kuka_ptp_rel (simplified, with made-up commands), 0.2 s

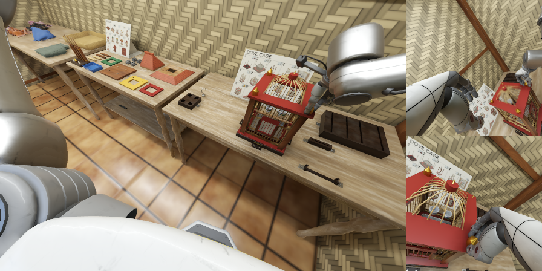R joints 122 64 -119 129 73 -74 123, 610 -219 276, 0 0 -100, 82 -57 0, 17, tips 16 34 134, 26 67 135, 6 68 135, -11 47 60. L joints 108 74 -63 101 113 -58 11, 635 149 581, 22 -26 -94, -60 72 -34, 42, tips 14 -22 134, 25 -80 135, 7 -80 135, -11 -80 131. Torso joints 670. Base. Camera 130 24 584, 61 20 -77, 31 -95 0

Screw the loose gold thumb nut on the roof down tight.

R: PTP_REL {A1 -0.07, A2 0.01, A3 0.03, A4 -0.09, A5 -0.02, A6 0.00, A7 -0.09}
R: GRIP(1.5)
R: SET_thumb({thumb_x -1.0, thumb_y -10.2, thumb_z 4.1})
R: SET_index({index_x 1.1, index_y 5.0, index_z 1.9})
R: SET_middle({middle_x 0.6, middle_y 6.9, middle_z 3.2})
